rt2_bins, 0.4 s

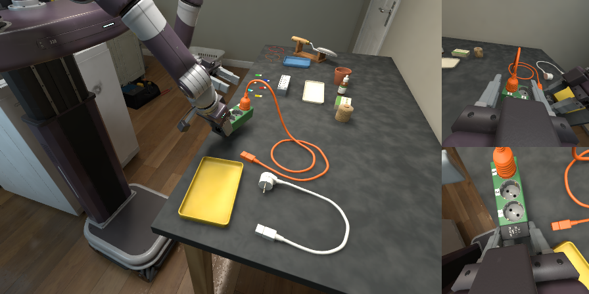R 484 99 932, 6 49 -87, 97 -23 -6, 55. L 461 225 1015, 97 -10 -22, -11 -99 0, 59. Camera 745 -439 1362, -33 68 -65, 90 43 0

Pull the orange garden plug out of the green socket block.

0 135 127 156 135 152 149 134 128 128 128 128 128 128 95
